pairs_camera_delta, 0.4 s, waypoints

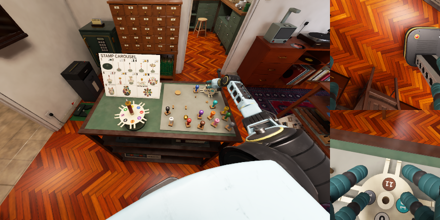R 348 -193 839, -11 -13 99, 99 -12 9, 38, tips 19 -27 131, 19 27 132, -19 27 131, -19 -27 131. L -509 180 145, 0 61 79, 90 -34 27, 112, tips 19 66 131, 19 -66 131, -19 -66 131, -19 66 131. Base. Head -26 52. Camera 623, 0 -61 -79

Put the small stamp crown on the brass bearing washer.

R: position x=+0 y=+16 z=+21 rotation rx=+0.0 ry=+0.1 rz=+0.0 grip=-1 thumb thumb_x=+0 thumb_y=+0 thumb_z=+0 index index_x=+0 index_y=+0 index_z=+0 middle middle_x=+0 middle_y=+0 middle_z=+0 ring ring_x=+0 ring_y=+0 ring_z=+0 | L: position x=+0 y=+0 z=+0 rotation rx=+0.0 ry=+0.0 rz=+0.0 | base forward=+0 left=+0 turn_left=+0.0
